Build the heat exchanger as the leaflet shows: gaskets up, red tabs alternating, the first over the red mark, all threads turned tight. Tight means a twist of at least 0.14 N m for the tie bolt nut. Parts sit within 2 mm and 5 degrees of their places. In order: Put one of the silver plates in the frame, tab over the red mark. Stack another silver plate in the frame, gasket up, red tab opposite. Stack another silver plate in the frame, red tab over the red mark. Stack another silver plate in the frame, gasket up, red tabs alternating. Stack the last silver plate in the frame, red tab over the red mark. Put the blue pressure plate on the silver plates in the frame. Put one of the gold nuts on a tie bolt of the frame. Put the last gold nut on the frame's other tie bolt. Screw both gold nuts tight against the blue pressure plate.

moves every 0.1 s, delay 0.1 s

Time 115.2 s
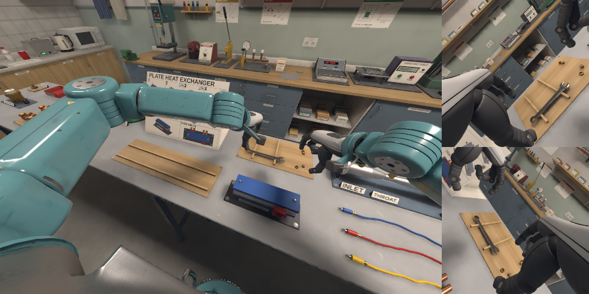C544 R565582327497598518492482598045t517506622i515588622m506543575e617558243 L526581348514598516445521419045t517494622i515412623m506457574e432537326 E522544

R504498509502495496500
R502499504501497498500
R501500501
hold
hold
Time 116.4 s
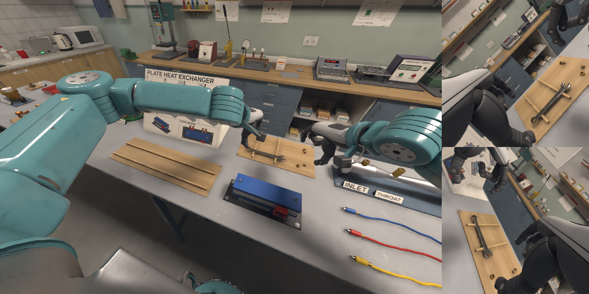C544 R567577330502598521482480596045t515506621i515588622m506543575e617555244 L526577347514598516445521419045t514494622i515412622m506457574e432533326 E522544

Re503510508 Le501510505
R500500500e503510508 L501499500e502509504
Re502508507 Le502507504
R499500500 L500501500
R500500500e500504503 L500501500e501503501
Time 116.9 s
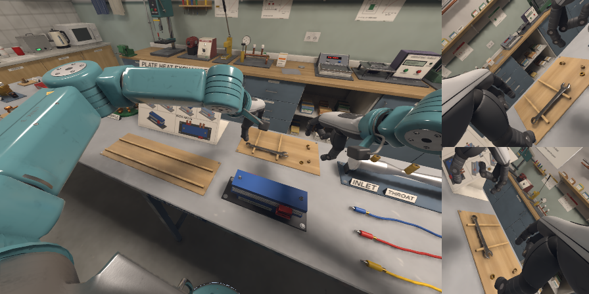C544 R565567326502598521482480596045t515506621i515588622m506543575e617550244 L524567343514598516445521419045t514494622i515412622m506457574e431529324 E522544

Re500502501
L500501500
hold
hold
hold
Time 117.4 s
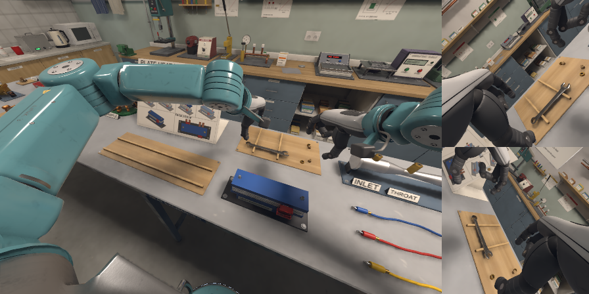C544 R565566325502598521482480596045t515506621i515588622m506543575e617550244 L524565342514598517445522419045t514494622i515412622m506457574e430528324 E522544

B504500500
B515500500
B530500500
B539499500
R501502503 B538499500
